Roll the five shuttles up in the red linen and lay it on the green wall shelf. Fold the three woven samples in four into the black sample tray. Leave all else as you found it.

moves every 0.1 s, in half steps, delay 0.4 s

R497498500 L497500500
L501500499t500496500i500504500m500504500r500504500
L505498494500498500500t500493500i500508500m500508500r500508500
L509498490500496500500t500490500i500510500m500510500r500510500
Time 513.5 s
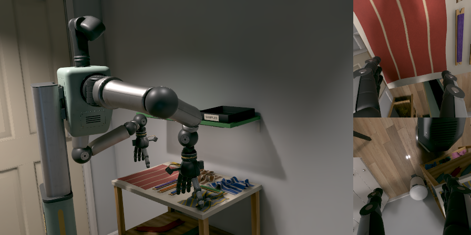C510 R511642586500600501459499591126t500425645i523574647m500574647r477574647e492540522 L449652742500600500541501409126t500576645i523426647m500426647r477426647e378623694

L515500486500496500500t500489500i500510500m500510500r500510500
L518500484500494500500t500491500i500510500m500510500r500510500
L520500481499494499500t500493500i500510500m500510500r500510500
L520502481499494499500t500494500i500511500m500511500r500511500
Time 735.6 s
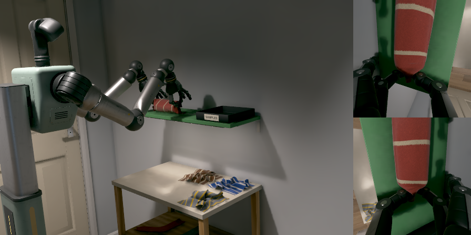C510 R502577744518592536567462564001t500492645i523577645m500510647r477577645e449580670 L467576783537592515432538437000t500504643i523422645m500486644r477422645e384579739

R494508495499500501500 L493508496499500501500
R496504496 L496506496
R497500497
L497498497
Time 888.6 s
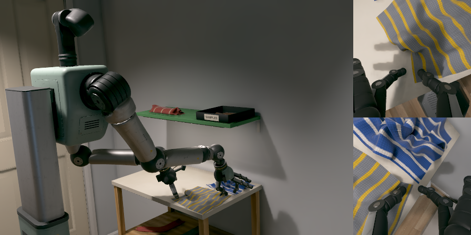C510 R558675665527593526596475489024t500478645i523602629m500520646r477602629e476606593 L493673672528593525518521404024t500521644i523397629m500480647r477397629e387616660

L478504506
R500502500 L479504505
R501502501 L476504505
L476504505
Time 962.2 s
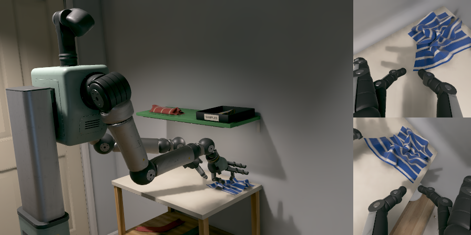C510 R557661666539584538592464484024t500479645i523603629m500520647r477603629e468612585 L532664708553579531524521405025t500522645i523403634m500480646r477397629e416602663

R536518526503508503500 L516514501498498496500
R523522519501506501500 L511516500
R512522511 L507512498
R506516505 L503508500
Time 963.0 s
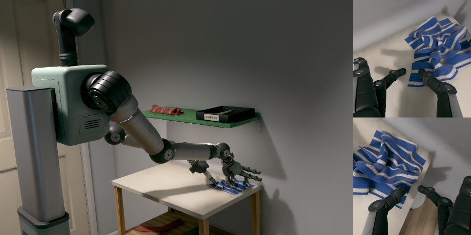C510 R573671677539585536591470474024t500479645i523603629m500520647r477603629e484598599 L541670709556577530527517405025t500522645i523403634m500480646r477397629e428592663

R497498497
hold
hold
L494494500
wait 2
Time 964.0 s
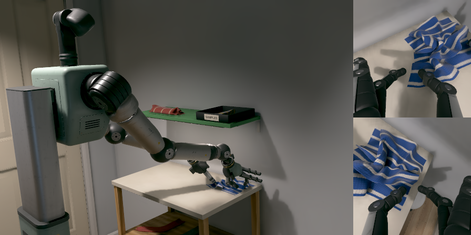C510 R573672677539585536591469474024t500479645i523603629m500520647r477603629e485598599 L540670709556577530527517405025t500522645i523403634m500480646r477397629e428592663

R494508497 L494506500
R493510496 L493508499
R494506497 L494508497
R494504497 L494504497
hold
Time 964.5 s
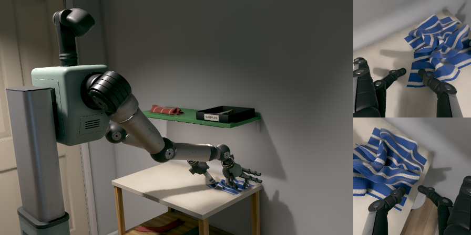C510 R572673677539585536591469474024t500479645i523603629m500520647r477603629e484598599 L540672709556577530527517405025t500522645i523403634m500480646r477397629e429591663

R497500497 L493500499
hold
Rt500499500
hold
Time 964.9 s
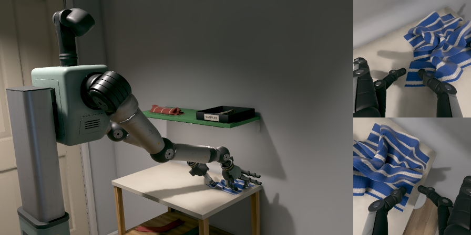C510 R572675677539585536591469474024t500479645i523603629m500520647r477603629e484598599 L540674709556577530527517405025t500522645i523403634m500480646r477397629e430589663

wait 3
R494500497 L489500500
R490500493 L483500501501500501500t500500501
R487500491t500498500 L477500501500500503500
R484498488499500501500 L472500501500500503500
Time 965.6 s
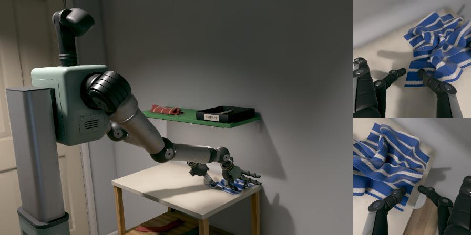C510 R572675676539585536591469474023t500479645i523603629m500520647r477603629e484598599 L540674709556577530527517405025t500522645i523403634m500480646r477397629e430589663

R481498488 L469502501502500504500
R481498488 L469502501t500501500
R481498488499500501500t500498501 L470502500499500504500e473518508
R481500485t500498501 L469502498499502504500e473518508
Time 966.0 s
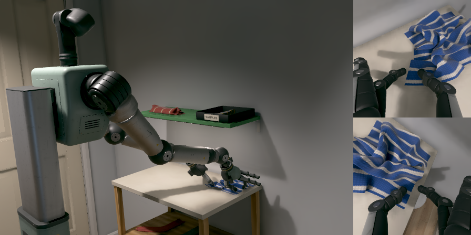C510 R570675675538585536592470473023t500479644i523603629m500520647r477603629e482600597 L537673709556578530527517405024t500521645i523403634m500480646r477397629e425595663

R483500486 L469502498t500502500e475516504
R481500485499500501500 L469502495502500504500e476516499
R481500485 L469500495500500506500
R482500484 L472500495i500496497
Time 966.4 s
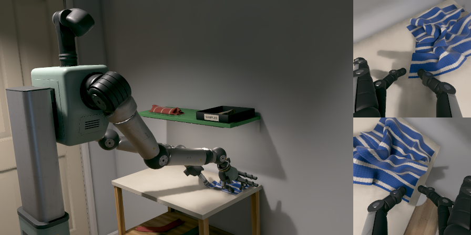C510 R566675672538586535592470474024t500478645i523603629m500520647r477603629e478604595 L531673710554579530526518405024t500521645i523403634m500480646r477397629e418600664

R483500486499500501500 L473502494500500503500
R483500486 L473500491500500506500i500496497
R481500485t500497501 L473500491i500496497
R481500485499500501500 L474500492500502503500t500502501
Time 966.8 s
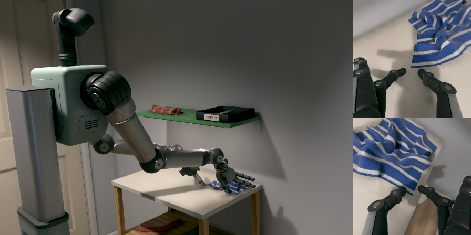C510 R562675669537586535592471474024t500479645i523603629m500520647r477603629e474607592 L525673709552580530525519405025t500522645i523403634m500480646r477397629e412605663

R483500486 L474500490499502504500
R483500486497500500500 L474502490500500506500
R481500485 L476502488
R483502486499500501500 L476502488500500506500
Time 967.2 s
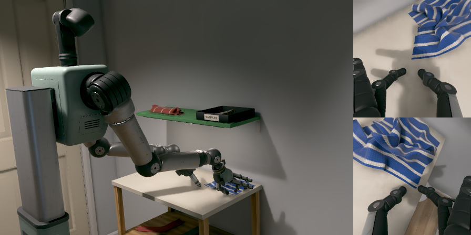C510 R559675666536587534592472474024t500478645i523603629m500520647r477603629e470609589 L520673707550581529525519405025t500522645i523398630m500480646r477397629e407608662

R483502486 L474502487
R481502485 L474502487500500506500
R481502485499500501500 L473502485
R483500486 L474502484499502504500
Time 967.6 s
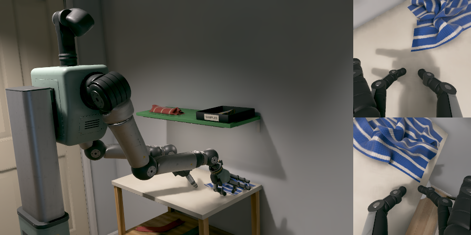C510 R555675663536587533592472474024t500478645i523603629m500520647r477603629e467611587 L515673705548583529524520405025t500522645i523397629m500480646r477397629e402610661

R484500488 L478502485
R485502489499498501500 L483502489502500504500
R488502492 L486502492
L490502493500500503500
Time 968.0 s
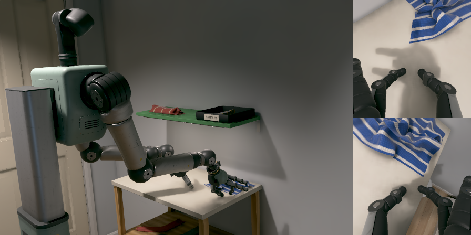C510 R552675660535588533593473474024t500478645i523603629m500520647r477603629e463613584 L510673702545584529523520405025t500522645i523397629m500480646r477397629e398612659

R496500496
R497500497
L497502497
hold
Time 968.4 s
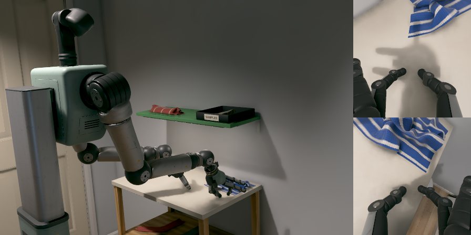C510 R550675659534588533593473475024t500479645i523603629m500520647r477603629e462614583 L508673701544585529523521405024t500521645i523397629m500480646r477397629e396613659

hold
R501494501 L497500497
R503488503497500500500 L499496499500500503500
R506480505496500502500t500498500 L500492500500500506500
R509478508t500501500 L503488500499502507500
R510482510497500503500 L503484500499502507500t500499500
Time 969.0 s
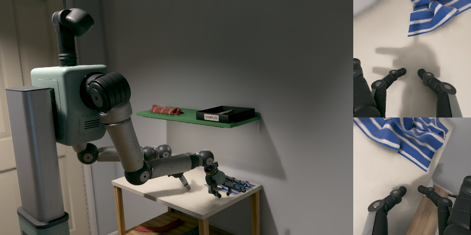C510 R549674658534588533593474475025t500478645i523603629m500520647r477603629e461614583 L507673700544585529523521405024t500521645i523397629m500480646r477397629e395613659

R513488512497500503500 L503482503499500507500
R516492515497500503500 L502484504499500507500
R516496518497502503500 L502486504499500507500
R515496519497500503500 L503484503499500507500
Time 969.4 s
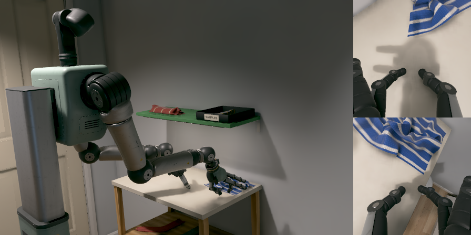C510 R551671660532590531594475476025t500477645i523603629m500520647r477603629e465612585 L508671701540587528521521404026t500523645i523397629m500480646r477397629e398612660

R516496521497500503500 L501484501499500507500
R518496522497500503500 L501484501499500510500
R519496523497500503500 L501484501499500510500
R518496525497500503500 L501486501
